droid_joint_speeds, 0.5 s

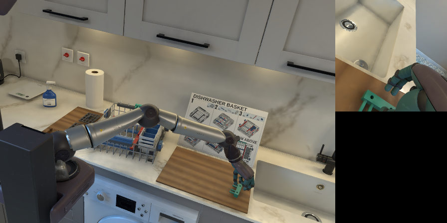R joints 43 77 -45 36 21 47 42, 434 -666 55, 0 0 -100, -15 -99 0, 28, tips 15 26 125, 24 68 126, 7 69 126, -10 40 66, -21 39 59. Torso joints 784. Base. Camera -633 -571 900, 85 23 -47, 33 -94 13

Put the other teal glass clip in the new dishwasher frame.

[0.00, 0.05, 0.00, 0.01, 0.00, -0.05, 0.02, 0.71, 0.000, 0.000, 0.000, 0.000, 0.000, 0.000, 0.000, 0.000, 0.000, 0.000, 0.000, 0.000, 0.000, 0.000, 0.000, 0.000, 0.000, 0.000, 0.000]
